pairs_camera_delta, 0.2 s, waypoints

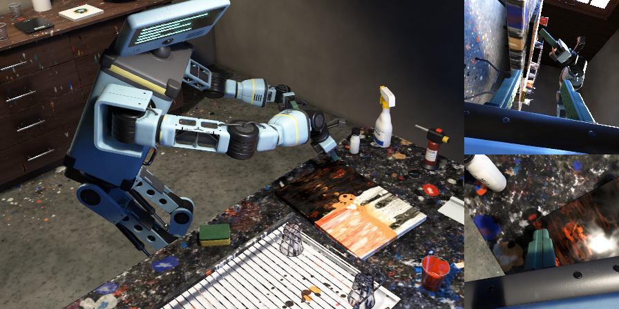R 373 10 1779, 51 61 61, 32 52 -79, 0. L 266 -152 2009, 21 55 -81, -5 -82 -57, 60. Camera 1830, -5 -82 -57

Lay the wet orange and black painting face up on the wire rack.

R: position x=+0 y=+5 z=+3 grip=+1 | L: position x=+0 y=+0 z=+0
